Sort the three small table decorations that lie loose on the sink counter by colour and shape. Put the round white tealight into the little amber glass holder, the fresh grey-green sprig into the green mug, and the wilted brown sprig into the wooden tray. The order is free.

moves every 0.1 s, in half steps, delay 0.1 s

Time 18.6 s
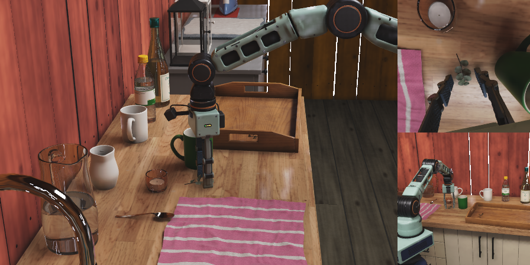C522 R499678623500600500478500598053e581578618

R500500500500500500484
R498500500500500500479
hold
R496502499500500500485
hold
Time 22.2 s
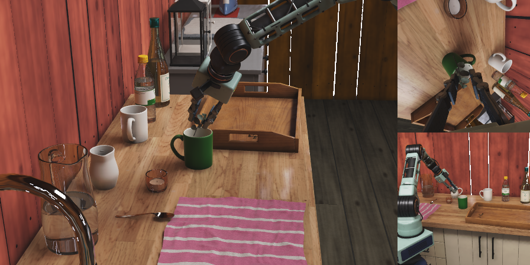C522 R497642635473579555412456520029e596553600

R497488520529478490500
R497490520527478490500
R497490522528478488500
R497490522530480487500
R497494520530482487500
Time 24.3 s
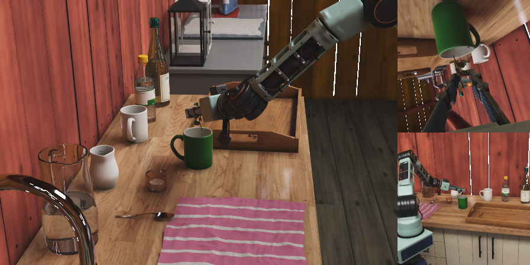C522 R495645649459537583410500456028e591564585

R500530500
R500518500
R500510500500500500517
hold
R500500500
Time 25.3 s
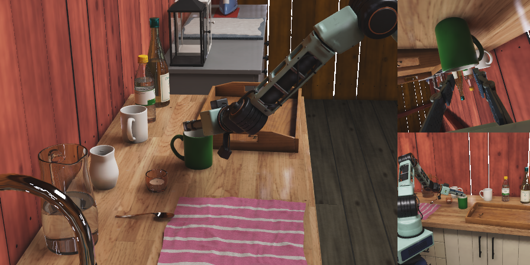C522 R495653649459537583410500456046e589569584

hold
hold
hold
R504482493
R509464481
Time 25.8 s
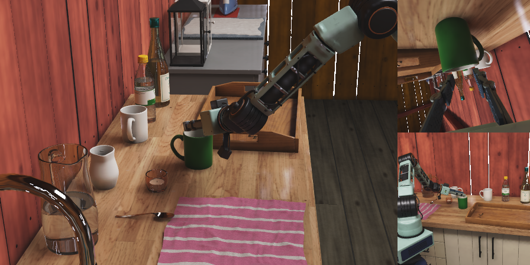C522 R495652649459537583410500456046e589569584

R516450469
R520446460
R522446450
R524450450
R518462459
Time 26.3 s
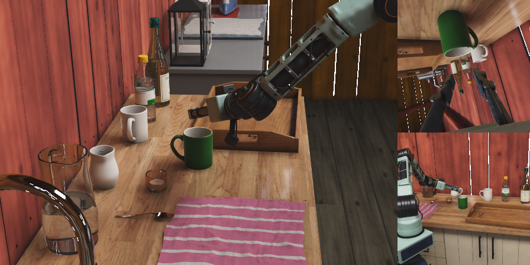C522 R500640640459538583410500455046e597559582

R513474470
R506488485
R503494495
R500500500
hold
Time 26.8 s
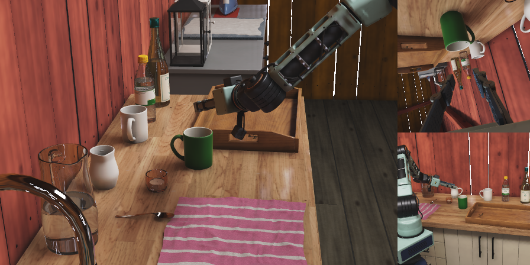C522 R503634633459538583410500456046e601554580

hold
hold
hold
hold
hold
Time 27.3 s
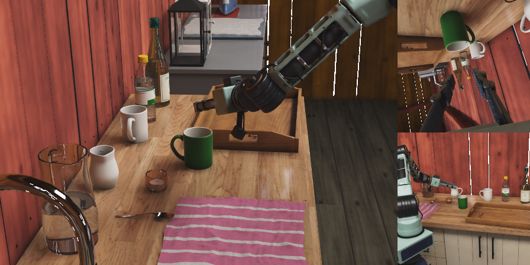C522 R503634633459537583410500456046e601555580

hold
hold
hold
hold
hold
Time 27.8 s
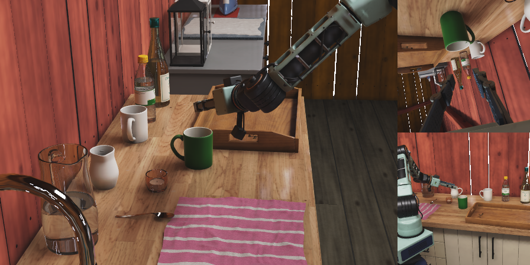C522 R503634633459537583410500456046e601555580

done
